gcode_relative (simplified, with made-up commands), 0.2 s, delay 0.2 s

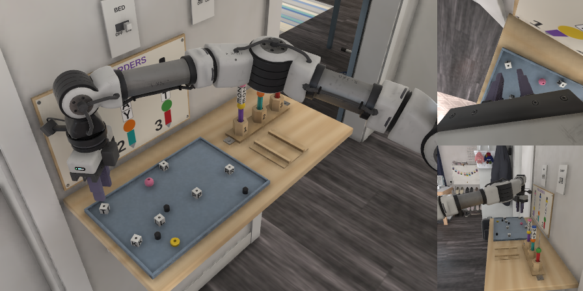R 734 426 72, 0 0 -100, 60 -80 0, 29. Camera 170 684 670, 52 -56 -65, -73 -68 -1

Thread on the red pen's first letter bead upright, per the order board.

G91 G1 X0.8 Y0.8 Z0.1 A-0.2 B0.2 C0.0 S29.4
